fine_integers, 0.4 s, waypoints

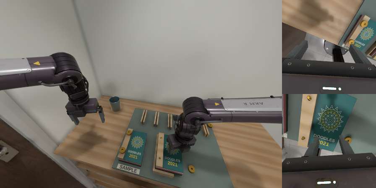R 361 -210 132, 1 0 -100, 8 -100 0, 52. L 481 199 264, 0 0 -100, 0 -100 0, 110. Base. Camera 143 -10 659, 80 -9 -60, -11 -99 0
36106,-20998,13186,-31376,-1240,-87,5203,48113,19855,26363,-31403,7,46,11000,0,0,0

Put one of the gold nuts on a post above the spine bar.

33160,-25556,12649,-30804,-5916,-82,5203,48109,19864,26357,-31393,4,34,11000,-20,-6,1
